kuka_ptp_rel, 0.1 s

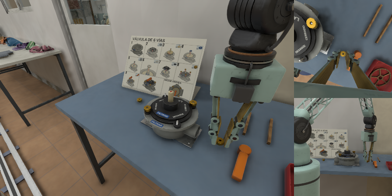R joints 37 46 105 0 29 -55, 640 -465 56, 0 0 -100, 31 -95 0, 22. Torso joints 157. Base. Camera 276 -490 406, 64 55 -54, 62 -78 -6

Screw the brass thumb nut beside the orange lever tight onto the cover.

PTP_REL {A1 -0.19, A2 -1.01, A3 0.49, A4 -0.07, A5 0.62, A6 -8.00}
GRIP(12.5)
